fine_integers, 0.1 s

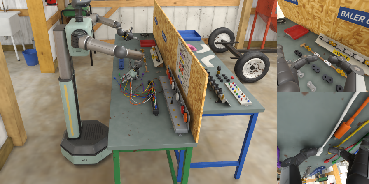R 482 -40 5, -27 38 -88, -91 -41 10, 26, tips 0 -23 129, 23 103 129, 0 21 130, -23 102 130. L 562 517 227, 73 50 -47, 57 -82 1, 25, tips 0 23 129, 23 -102 129, 0 -20 131, -23 -103 129. Base. Camera 429 -2123 1057, 5 87 -49, 100 -5 0
48189,-4024,520,-24142,15924,6662,2630,0,-2326,12875,2303,10257,12926,0,2073,13034,-2303,10219,12961,56184,51652,22679,-23500,-7414,-14192,2526,0,2268,12900,2303,-10226,12925,0,-2028,13055,-2303,-10280,12905,0,0,0

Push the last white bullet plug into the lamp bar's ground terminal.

48199,-4115,2246,-24139,15927,6663,2572,0,-2245,12875,2303,10372,12782,0,2133,13034,-2303,10195,13001,56187,51655,22668,-23501,-7414,-14194,2539,0,2302,12916,2303,-10177,12946,0,-2037,13047,-2303,-10293,12868,2,5,0
